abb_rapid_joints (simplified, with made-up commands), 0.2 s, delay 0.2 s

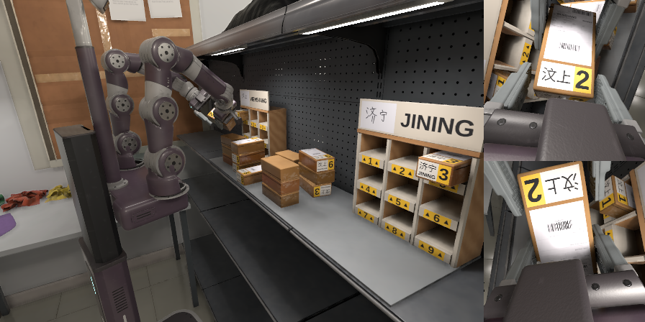R joints -5 2 -5 130 -101 -39 25, 440 -20 223, 50 66 -56, 80 -9 60, 73. L joints -4 2 -10 126 -122 -42 38, 431 39 240, 45 -60 -67, -79 8 -60, 89. Torso joints 799. Base. Camera -277 -1005 423, 60 74 -31, 77 -64 -6
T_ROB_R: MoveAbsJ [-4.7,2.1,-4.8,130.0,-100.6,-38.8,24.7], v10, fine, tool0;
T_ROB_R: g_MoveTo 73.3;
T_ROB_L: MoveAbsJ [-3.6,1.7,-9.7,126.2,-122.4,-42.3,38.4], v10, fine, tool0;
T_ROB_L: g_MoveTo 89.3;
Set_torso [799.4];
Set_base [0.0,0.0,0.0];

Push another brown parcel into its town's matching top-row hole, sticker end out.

T_ROB_R: MoveAbsJ [-4.5,2.1,-4.9,129.9,-101.0,-39.1,24.8], v10, fine, tool0;
T_ROB_R: g_MoveTo 91.1;
T_ROB_L: MoveAbsJ [-3.5,1.6,-9.7,126.2,-122.5,-42.3,38.6], v10, fine, tool0;
T_ROB_L: g_MoveTo 69.1;
Set_base [0.0,-0.2,0.0];
